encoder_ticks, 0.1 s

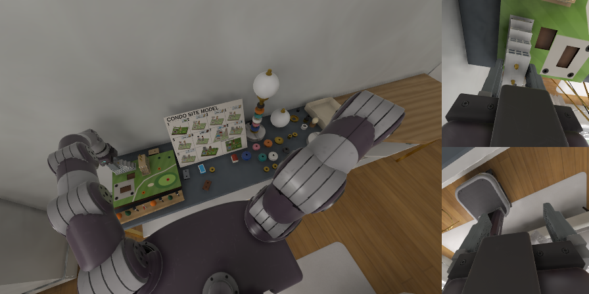R joints 69 8 54 118 -16 -1 -39, 139 -389 139, 1 -1 -100, -26 -97 1, 94. L joints 17 71 14 43 0 51 -107, 581 349 95, 0 0 -100, -100 1 0, 42. Torso joints 771. Base. Camera 9 -24 874, 52 -19 -83, -34 -94 0
2832,2139,2667,3390,1871,2038,1609,94,2242,2861,2211,2538,2044,2631,828,42,771,0,0,2048

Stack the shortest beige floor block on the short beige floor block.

2833,2140,2666,3390,1870,2038,1609,94,2242,2843,2213,2549,2044,2635,828,42,771,0,0,2048
